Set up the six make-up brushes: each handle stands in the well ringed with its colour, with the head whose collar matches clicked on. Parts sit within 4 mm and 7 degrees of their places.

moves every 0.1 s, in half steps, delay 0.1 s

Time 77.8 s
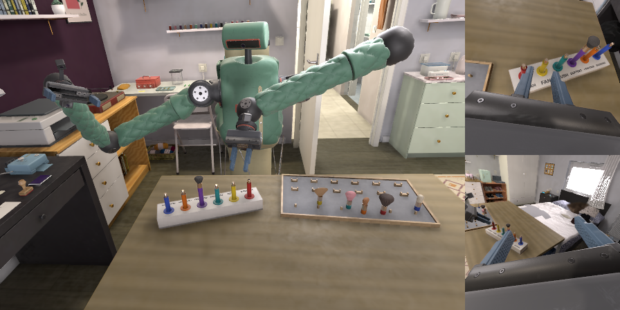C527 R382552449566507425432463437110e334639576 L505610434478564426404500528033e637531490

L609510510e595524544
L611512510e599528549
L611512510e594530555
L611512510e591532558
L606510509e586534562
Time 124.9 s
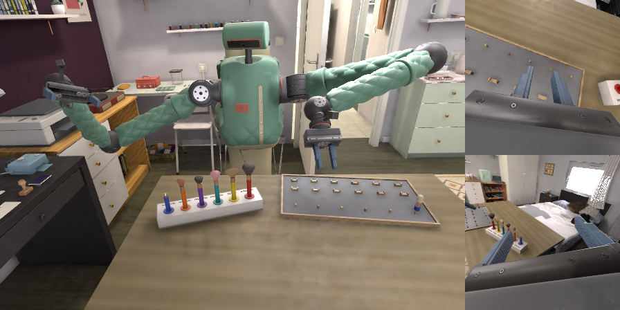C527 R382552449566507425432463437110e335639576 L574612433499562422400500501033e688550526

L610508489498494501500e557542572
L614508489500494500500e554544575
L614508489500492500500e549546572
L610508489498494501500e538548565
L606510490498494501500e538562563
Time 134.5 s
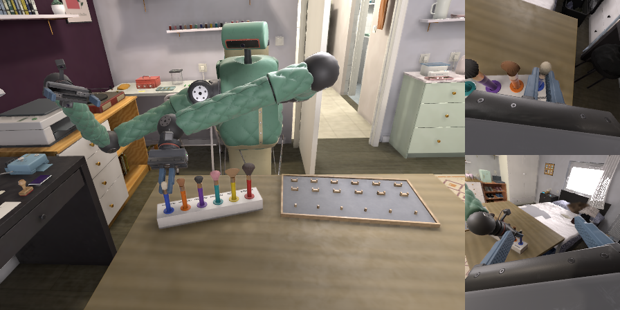C527 R382552450566507425432463437110e334638576 L445613413498561421400500503014e568544470

hold
hold
L502514499
L503506501504500499500
L503500501500500500500
L503496501500498500510
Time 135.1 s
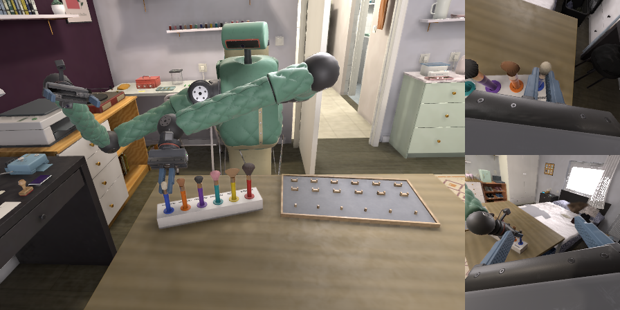C527 R382552449566507425432463437110e334639576 L445613413498561421400500503014e568544471

L503496501500498500504
L503496503500500500500
hold
L501494504500500500509
hold
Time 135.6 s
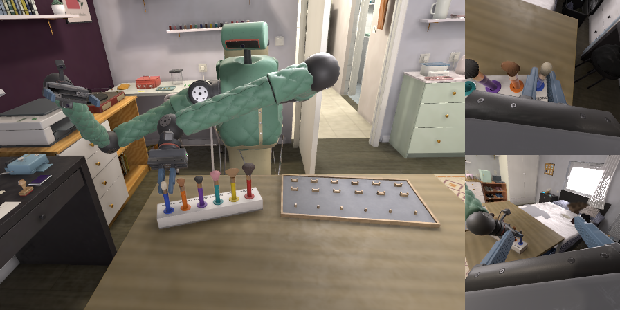C527 R382552449566507425432463437110e334638576 L445613413498561421400500502018e568544471

hold
L503496501
L504496505
L504490520
L504482537
L502472563e492478509
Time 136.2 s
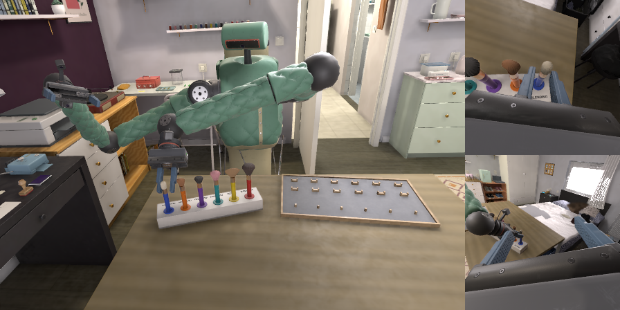C527 R382552449566507425432463437110e334638576 L446612416498561421400500502027e568542471

L502464577
L502458577
L504458562500500500507
L504466543
L503474528
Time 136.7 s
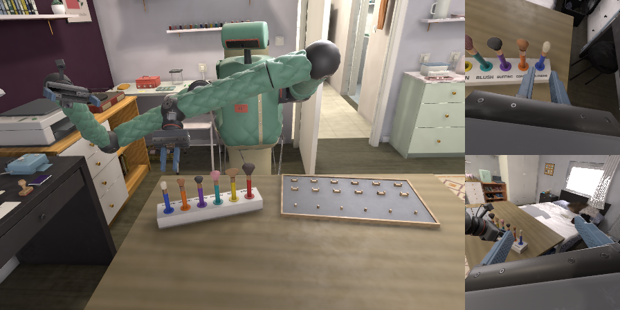C527 R382552450566507425432463437110e334638576 L446603433498561421400500503034e569534475

L503486514
hold
hold
L501498502
hold
hold
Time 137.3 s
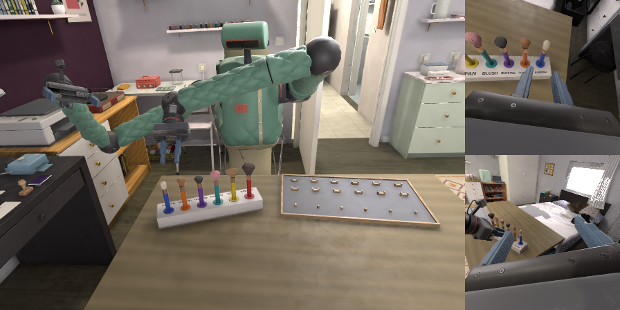C527 R382552449566507425432463437110e334638576 L446600436498561421400500502034e569533475

hold
hold
hold
hold
hold
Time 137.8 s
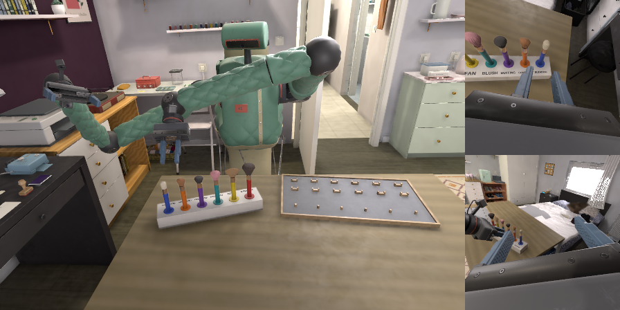C527 R382552449566507425432463437110e334638576 L446600436498561421400500502034e569533475

hold
hold
hold
hold
hold
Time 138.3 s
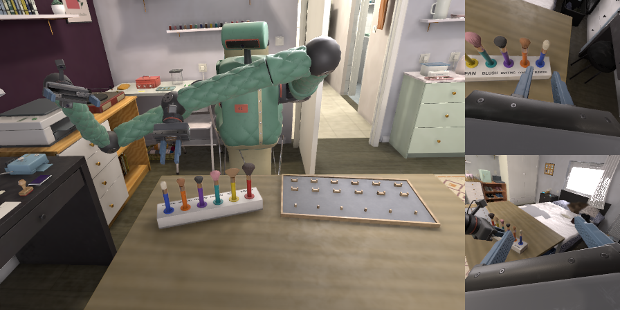C527 R382552449566507425432463437110e334638576 L446600436498561421400500502034e569533475

done
